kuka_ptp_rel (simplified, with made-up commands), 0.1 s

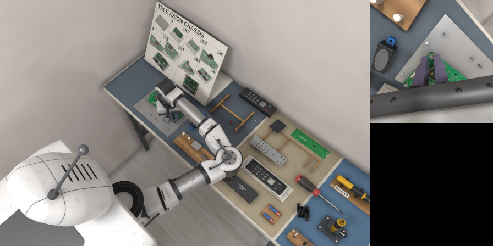R joints 25 89 -84 111 -89 96 -145, 636 237 40, 0 0 -100, -79 61 0, 12. Torso joints 527. Base. Camera 245 -395 1282, 28 41 -87, 70 -71 -10

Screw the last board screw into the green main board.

PTP_REL {A1 0.10, A2 -0.33, A3 -0.53, A4 0.12, A5 -0.47, A6 -0.42, A7 -2.34}
